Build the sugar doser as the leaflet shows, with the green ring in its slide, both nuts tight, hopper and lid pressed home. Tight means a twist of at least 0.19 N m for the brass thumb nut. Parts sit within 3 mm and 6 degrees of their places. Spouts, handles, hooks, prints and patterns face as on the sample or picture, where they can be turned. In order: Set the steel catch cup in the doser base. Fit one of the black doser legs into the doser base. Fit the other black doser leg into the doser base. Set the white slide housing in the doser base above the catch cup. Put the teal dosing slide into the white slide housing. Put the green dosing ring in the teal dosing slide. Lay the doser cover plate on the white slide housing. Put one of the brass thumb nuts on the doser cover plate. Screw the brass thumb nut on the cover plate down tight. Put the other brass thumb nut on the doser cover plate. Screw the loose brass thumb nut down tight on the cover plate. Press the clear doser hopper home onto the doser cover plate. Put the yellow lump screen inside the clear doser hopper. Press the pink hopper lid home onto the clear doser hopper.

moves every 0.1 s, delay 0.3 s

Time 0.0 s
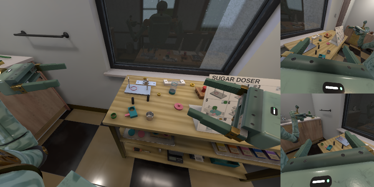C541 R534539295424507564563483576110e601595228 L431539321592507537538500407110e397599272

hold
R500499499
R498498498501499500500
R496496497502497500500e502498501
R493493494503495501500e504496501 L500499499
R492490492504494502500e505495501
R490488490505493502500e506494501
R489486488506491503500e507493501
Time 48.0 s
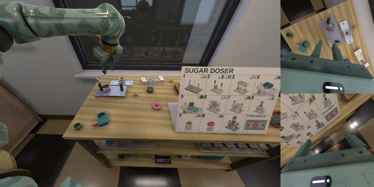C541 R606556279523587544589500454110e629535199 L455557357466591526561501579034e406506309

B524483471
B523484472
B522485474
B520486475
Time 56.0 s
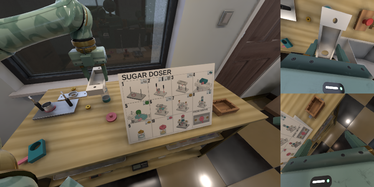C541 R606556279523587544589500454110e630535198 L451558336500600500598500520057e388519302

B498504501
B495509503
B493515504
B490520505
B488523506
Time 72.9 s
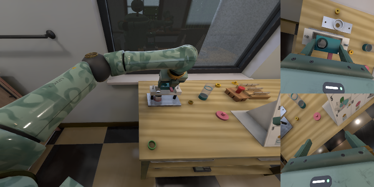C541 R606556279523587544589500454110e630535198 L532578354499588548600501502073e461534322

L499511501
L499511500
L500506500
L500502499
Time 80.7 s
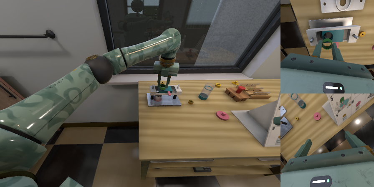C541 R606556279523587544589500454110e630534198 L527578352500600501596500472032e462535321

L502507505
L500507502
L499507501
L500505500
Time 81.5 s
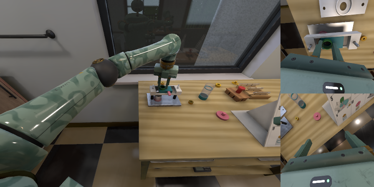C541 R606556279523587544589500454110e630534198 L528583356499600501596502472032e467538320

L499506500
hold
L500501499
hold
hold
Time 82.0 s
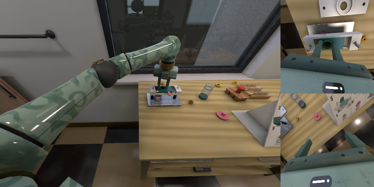C541 R606556279523587544589500454110e630534198 L528584356499600501596502472032e467539320

L500500500
L500499500
L500499500500500500500
hold
hold
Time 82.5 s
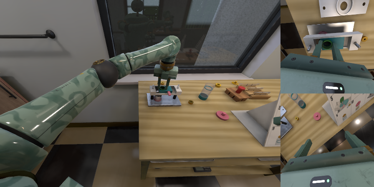C541 R606556279523587544589500454110e630535198 L528584356498600501596502472032e467539320

L500499499500500500510
L500499499500500500505
hold
hold
hold
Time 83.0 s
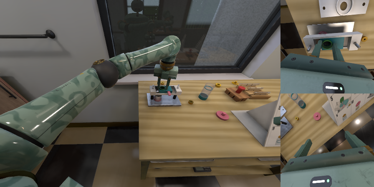C541 R606556279523587544589500454110e630534198 L528584356498600501596502472042e467538320

hold
L499488499
L497476499501501500500
L491466498505503498500
L483462497509504496500
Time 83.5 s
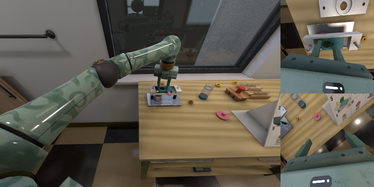C541 R606556279523587544589500454110e630534198 L528583356498600501596502472037e467538320

L474459496512506495500
L468460494514507495500
L461471492515508494500
L454482491515508493500
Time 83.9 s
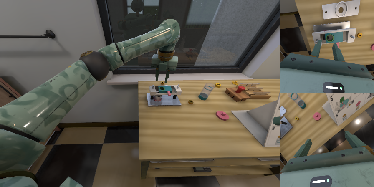C541 R606556279523587544589500454110e630535198 L523569356502599511594501467037e459532322

L451491490514507493500
L453495490512507493500
L461496491510506494500
L471496493508504496500
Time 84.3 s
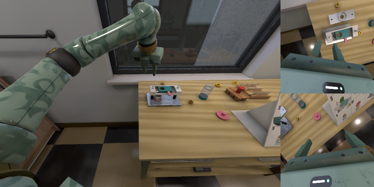C541 R606556279523587544589500454110e630535198 L506558352515594532590501456037e434530324

L484498496
L495499498501501500500
hold
hold
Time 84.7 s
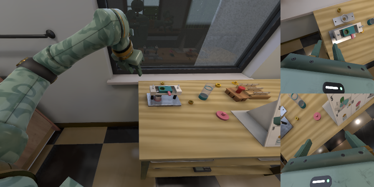C541 R606556279523587544589500454110e630535198 L491556349525587543586500450037e412536320

L499500500 B500500501
B500498507
B501494519
B502490532
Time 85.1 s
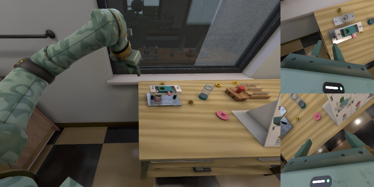C541 R606556279523587544589500454110e630535198 L491556349525587543586501449037e411537319

B503487545
B504484555
B505481563
B505479570
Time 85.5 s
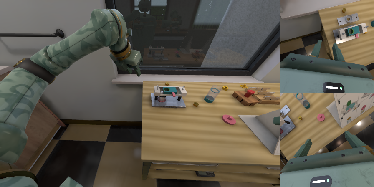C541 R606556279523587544589500454110e629534196 L491556349525587543586501449037e412537321

B505478574
B505479573
B505479571
B505480566
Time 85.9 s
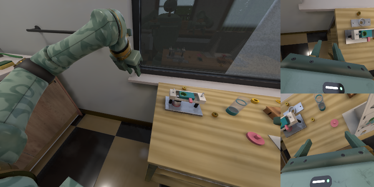C541 R606556279523587544589500454110e629534195 L491556349525587543586501449037e413537322

B504482560
B503486550
B503489539
B502492527
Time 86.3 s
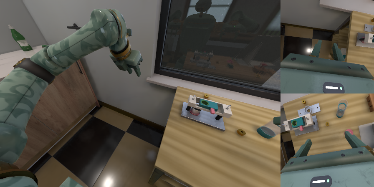C541 R606556279523587544589500454110e629534195 L491556349525587543586500449037e412537321

B501496513
hold
hold
hold
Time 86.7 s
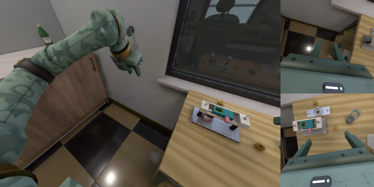C541 R606556279523587544589500454110e630534198 L491556349525587543586500449037e411537320

hold
R504501507499505501462
R508504516497512502500
R512508525495518504500
R514510531494523505500
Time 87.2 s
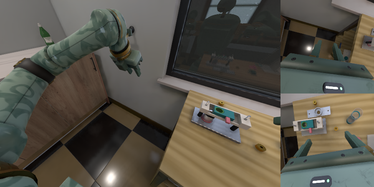C541 R606556279523587544589500454110e630534198 L491556349525587543586501449037e410537319

R514513534494526506500
R513517536495527507500
R511520536496528508500
R509521536496528508500
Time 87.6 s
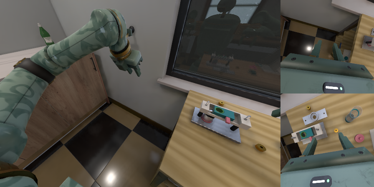C541 R611559289528591532574501433072e630534213 L491556349525587543586501449037e411537319

R508522537496528508500
R507522538497527508500
R506521539498528508500
R504521539499528508500
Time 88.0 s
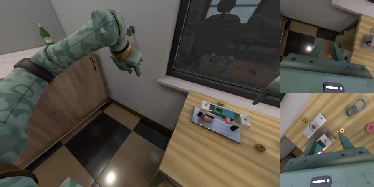C541 R616568305526596513540502408072e625533232 L491556349525587543586501449037e410537319

R502521537501528509500
R500521533502527509500
R496523521502527508500
R491524509502525507500
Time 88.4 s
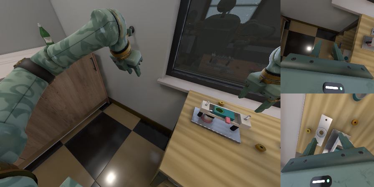C541 R619577322517599500499500400072e614535251 L491556349525587543586501449037e411537319

R490521499503521506500
R491517493502516505500
R495509494501509503500
hold
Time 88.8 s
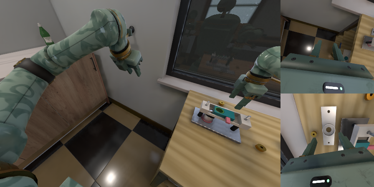C541 R617587331504600498460500408072e604538261 L491556349525587543586501449037e411537319

hold
hold
hold
hold
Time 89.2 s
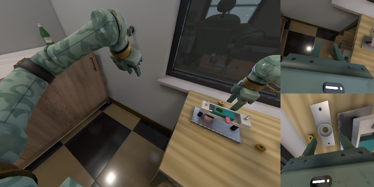C541 R615592330500600500447500415072e608541258 L491556349525587543586501449037e410537319

hold
R500498499
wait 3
R503509500
R506519499501501499500
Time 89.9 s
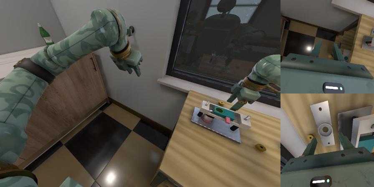C541 R615592329500600500447500415072e608541258 L491556349525587543586501449037e411537319

R506524499
R505525499500501500500
R502523499
R500517500
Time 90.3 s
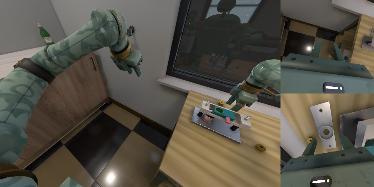C541 R617597329500600500446501416072e608543257 L491556349525587543586501449037e411537319

R500510500
hold
hold
R500499499500500500460
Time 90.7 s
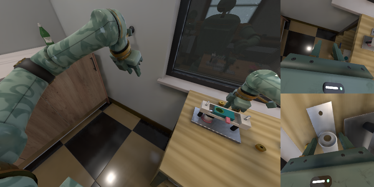C541 R617606329500600500446500416072e607548258 L491556349525587543586501449037e410537319

R500499499500500500460
R500499499500500500460
R500499499500500500490
R500499500500500500490
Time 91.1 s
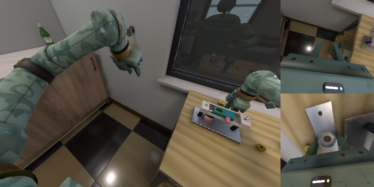C541 R618607329500600500446500416057e607549258 L491556349525587543586501449037e411537319

R500499500500500500490
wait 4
R499489499
R499478499
R499469499
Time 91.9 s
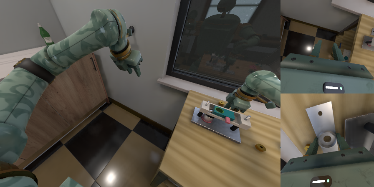C541 R618607329500600500446500416057e606549258 L491556349525587543586501449037e411537319

R498464498
R497457498e503476497
R496453497
R493450494
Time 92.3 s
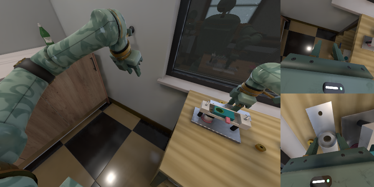C541 R617597329500600500446500416057e607545257 L491556349525587543586501449037e410537319

R488452490500500501500
R479460483
R470469476
R464481471
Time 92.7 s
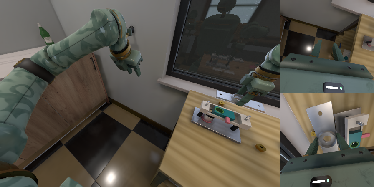C541 R615577327500600501445501416057e609534256 L491556349525587543586501449037e411537319

R461492468
R460498467
R460500467
R462506469
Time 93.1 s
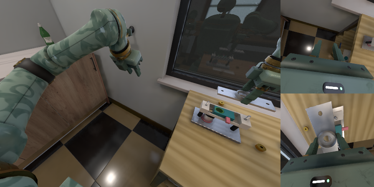C541 R602566317500600502445501416057e615527248 L491556349525587543586500449037e411537319

R467511473
R476517481499500502500
R485520488
R493513495
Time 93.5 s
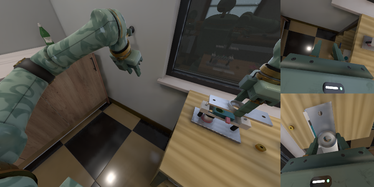C541 R585568304500600502445501416057e619525241 L491556349525587543586500449037e411537319

hold
hold
R500499499
hold
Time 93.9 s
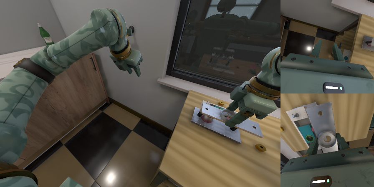C541 R580574300498600501445500416057e621529239 L491556349525587543586501449037e410537319

hold
R505499506
R511499513500501499500
R515499518
R518499520
R519498520500500499500
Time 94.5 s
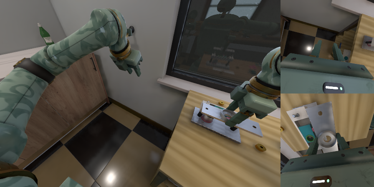C541 R581574301498600501445500416057e620529240 L491556349525587543586501449037e411537319

R517498519
R512501514
R507505508
R504507504
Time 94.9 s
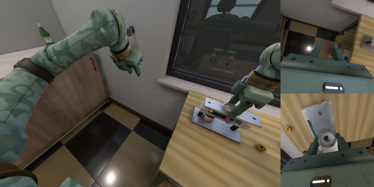C541 R588574309499600500445499417057e618529244 L491556349525587543586501449037e410537319

R501508501
hold
R500501499
hold
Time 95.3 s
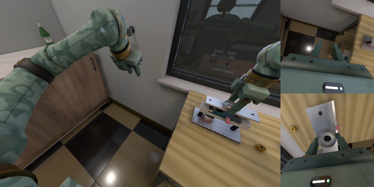C541 R592576314500600500445500417057e617531246 L491556349525587543586501449037e410537319

hold
R500503499
R500507499
R500509499
R500508499
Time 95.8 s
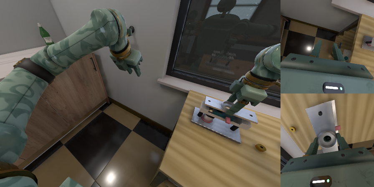C541 R592577314500600500445500417057e617532246 L491556349525587543586501449037e411537319

R500504499
hold
hold
R501502499
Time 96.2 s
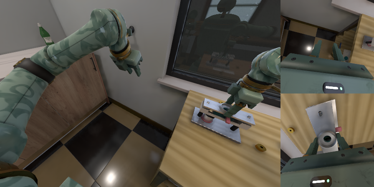C541 R592581314500600501445500417057e617534246 L491556349525587543586501449037e411537319

R501501499
hold
R501501500
hold
R500501500
hold
R499500499
hold
R499500498
R500499498
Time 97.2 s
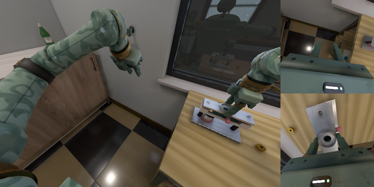C541 R593581314499600500445500417057e617534246 L491556349525587543586501449037e411537319

R501499498
R502499499499501500500
hold
R501500499
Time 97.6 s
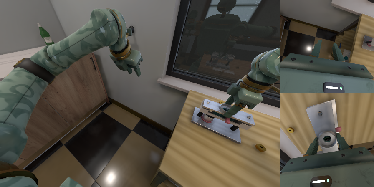C541 R592581314500600500445500416057e617534246 L491556349525587543586501449037e411536319

R501501499
hold
hold
hold
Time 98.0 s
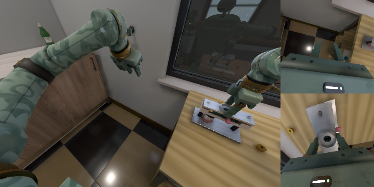C541 R592581314499600500444499417057e617534246 L491556349525587543586501449037e411537319

R501502499
R501503499
R501502499
hold
hold
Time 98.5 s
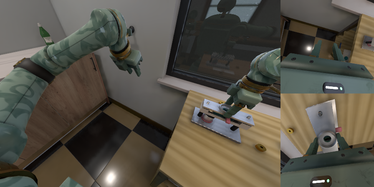C541 R592582314499600500444499417057e617535246 L491556349525587543586501449037e411537319

R501500499500500500519
hold
hold
hold
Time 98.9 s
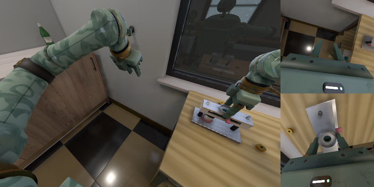C541 R592583314499600500444499417057e617535246 L491556349525587543586501449037e411537319

hold
hold
R500488500
R501476501500498499500
R506472505499491496500
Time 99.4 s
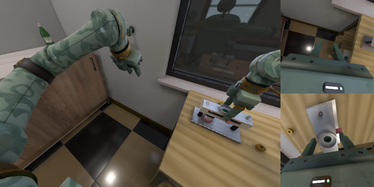C541 R593583314499600500444499417076e617535246 L491556349525587543586501449037e411537319

R512475511498483493500
R518480516498477491500
R520487518498473489500
R520496519499471488500
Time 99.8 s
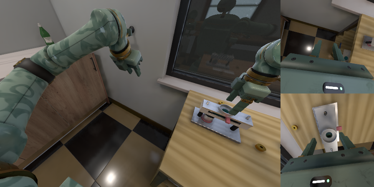C541 R595573316503600499453500412076e616531248 L491556349525587543586501449037e411537319

R518506519501471487500
R517517519504471487500
R516524519505471488500
R515527519505471488500
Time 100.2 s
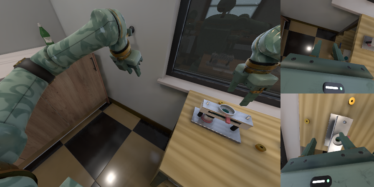C541 R603569324520598500491501400076e610529255 L491556349525587543586501449037e411537319

R514528519506471487500
R513528519506471487500e505528491
R512525518506473488500e505522491
R509520515505478490500e505517490
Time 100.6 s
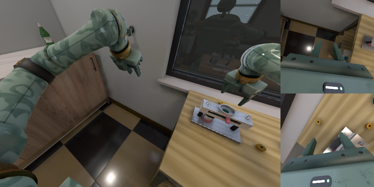C541 R609579332533593516535504407076e610541255 L491556349525587543586501449037e411537319

R506515511504483493500
R504508506502491496500
R501502501501497499500
hold
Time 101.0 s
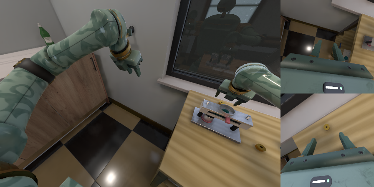C541 R614589340538586535567500426076e612551252 L491556349525587543586501449037e410537319

hold
R506509504501500500476
R512518509
R515524511
